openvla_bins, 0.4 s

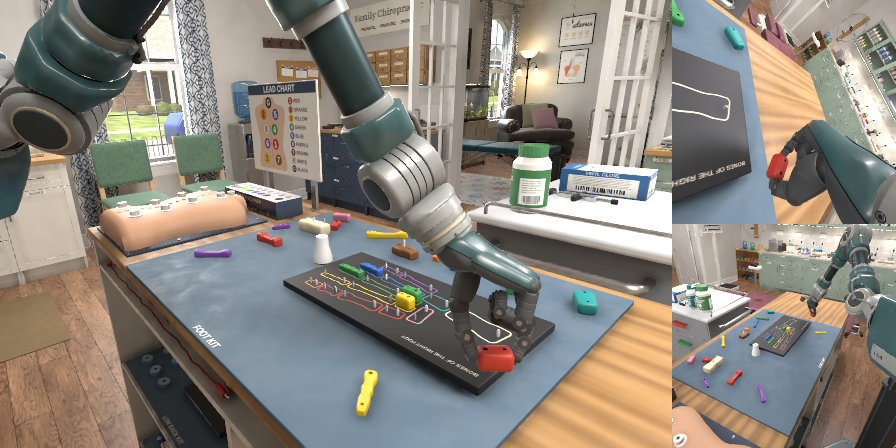R 180 140 462, 2 100 4, 100 -2 -8, 21, tips 15 20 124, 15 68 126, 6 45 62, -10 42 56, -22 41 51. Base. Camera 362, -4 -95 -30

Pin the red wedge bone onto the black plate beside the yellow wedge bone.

142 112 174 125 37 99 15 128 128 128 128 128 128 128 128 128 128 128 128 128 128 128 128 128 128
